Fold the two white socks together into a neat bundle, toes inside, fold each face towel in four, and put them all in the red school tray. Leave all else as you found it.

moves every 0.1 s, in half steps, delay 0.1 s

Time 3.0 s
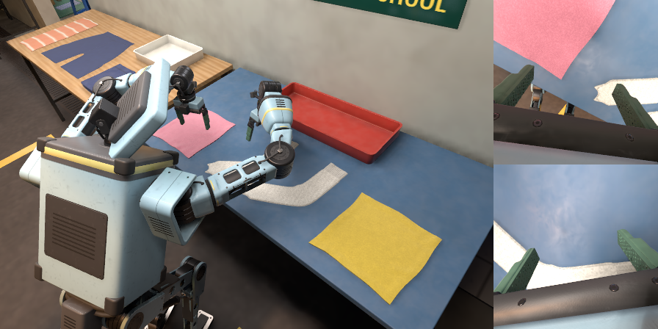C544 R487722521476597503564514575110e502686445 L424705519500600501591500459110e348663528

R495482540500478476500e469460545
R498480533501480477500e473464537
R501480527501484480500e477462527
R502480523500488482500e478468523
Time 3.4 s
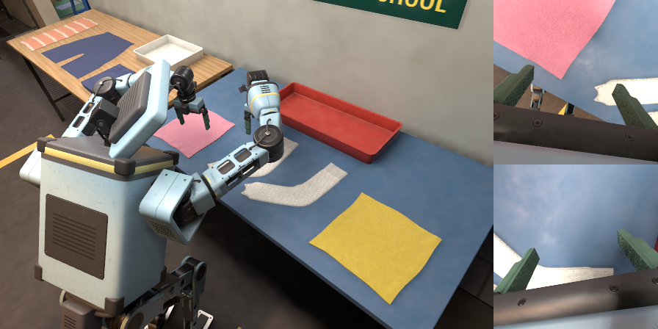C544 R486717529492600500554504584110e496677454 L424705519501600500591500459110e348663528

R501484517499490486500e482476518
R501490511499492492500
R502492507501496496500
hold
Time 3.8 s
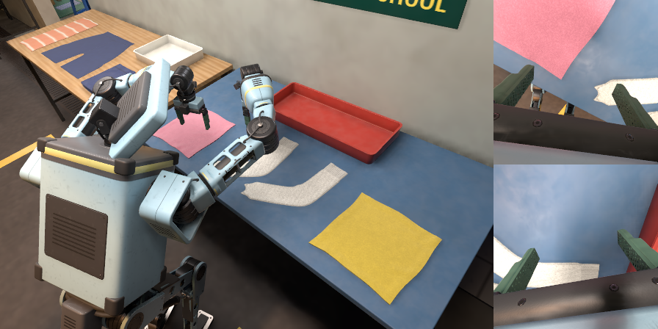C544 R486715532499600500549500587110e493674457 L424705519501600500591500459110e348663528

hold
R500500500501500498460 L500506482500518500488
R500500500500500497460 L503512460500538500469
R500500500498502499460 L503516442500552500500
